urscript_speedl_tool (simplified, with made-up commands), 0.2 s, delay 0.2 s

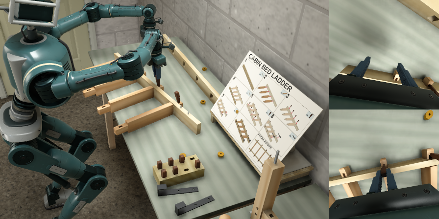R -34 854 1398, 8 100 5, 56 0 -83, 14. L -83 851 1662, -4 100 -2, 56 0 -83, 75. Base. Camera 964, 0 60 80, 100 0 0

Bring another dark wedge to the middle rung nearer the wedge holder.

right: speedl(in_tool([-0.005, 0.003, 0.048, 0.00, 0.00, 0.00]), a=5)
right: rq_move(255)
left: speedl(in_tool([0.000, 0.000, 0.000, 0.00, 0.00, 0.00]), a=5)
left: rq_move(81)
set_base([0.000, 0.000, 0.00])
